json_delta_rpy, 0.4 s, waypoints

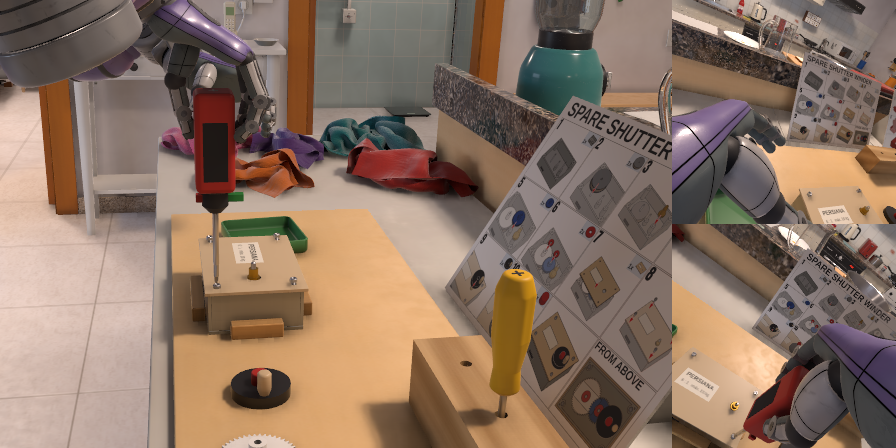R 458 -42 249, -2 0 -100, 100 1 -2, 36, tips 15 21 124, 21 71 126, 4 71 125, -12 71 122. L 494 231 199, 0 -84 -54, -100 0 -1, 85, tips 15 3 125, 21 -97 125, 4 -97 126, -13 -97 122. Base. Camera 414 -905 445, 19 92 -33, 98 -19 3

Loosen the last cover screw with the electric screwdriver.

{"right": {"position": {"x": -0.6, "y": -0.2, "z": -9.6}, "grip": 0.21, "thumb": {"thumb_x": 3.1, "thumb_y": 42.7, "thumb_z": -17.9}, "index": {"index_x": -1.0, "index_y": -26.1, "index_z": -9.0}, "middle": {"middle_x": 0.3, "middle_y": -14.1, "middle_z": -5.3}, "ring": {"ring_x": 0.3, "ring_y": -6.6, "ring_z": -1.5}}, "left": {"position": {"x": -0.4, "y": -0.2, "z": -0.1}, "thumb": {"thumb_x": 0.0, "thumb_y": -0.1, "thumb_z": -0.6}, "index": {"index_x": -0.1, "index_y": 0.4, "index_z": 0.7}, "middle": {"middle_x": 0.0, "middle_y": -0.1, "middle_z": 0.0}, "ring": {"ring_x": 0.0, "ring_y": -0.5, "ring_z": -0.2}}, "base": {"forward": -0.2, "left": 0.0, "turn_left": 0.0}}
